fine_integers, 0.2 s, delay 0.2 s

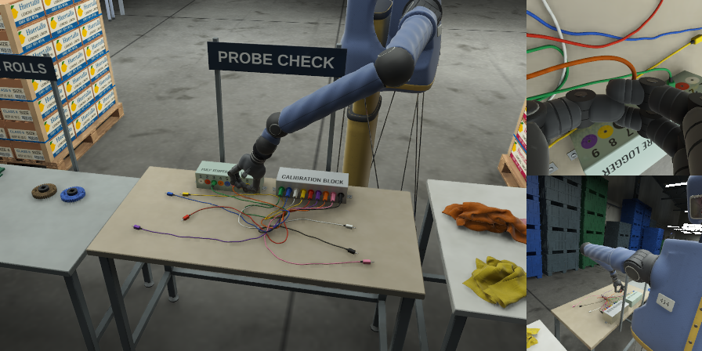R -478 -842 103, -47 10 -88, -87 12 48, 0, tips 0 -3 152, 15 2 155, -15 9 165. Base. Camera 159 -2228 1123, -30 79 -54, 93 36 0
-47760,-84189,10324,18216,-21050,-5740,0,0,-287,15162,1517,247,15483,-1517,889,16463,0,0,0

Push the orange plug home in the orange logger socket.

-56652,-83058,7259,19599,-18063,-6042,0,0,373,14993,1517,-463,15344,-1517,-570,15291,-2,-1,0
